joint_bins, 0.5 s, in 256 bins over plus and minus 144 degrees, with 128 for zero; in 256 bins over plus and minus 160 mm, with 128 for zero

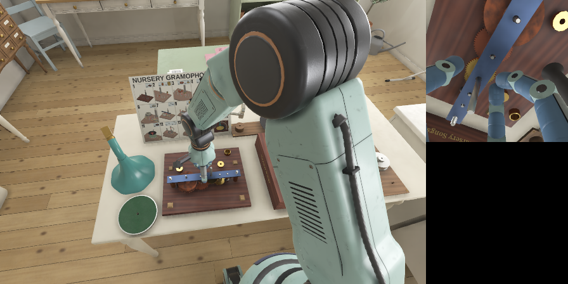R joints -24 31 114 -5 30 30, 397 185 112, -1 -1 -100, 100 -3 -1, 27, tips 0 -49 146, 7 3 146, -7 3 146. Torso joints 304. Base. Head -8 54. Camera 41 199 759, 58 -8 -81, -14 -99 0

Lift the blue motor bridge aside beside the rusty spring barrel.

128 131 128 127 124 129 45 128 128 128 127 128 127 128 128 128 128 128 128 128 128 128
